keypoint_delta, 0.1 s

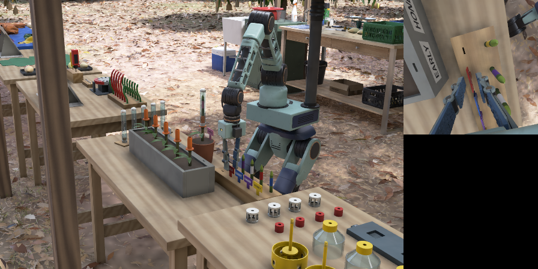R 122 748 1908, 0 100 1, 89 -1 46, 28. Camera 1550, 0 31 95, 100 -1 0

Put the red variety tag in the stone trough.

R500505501499499500499500500
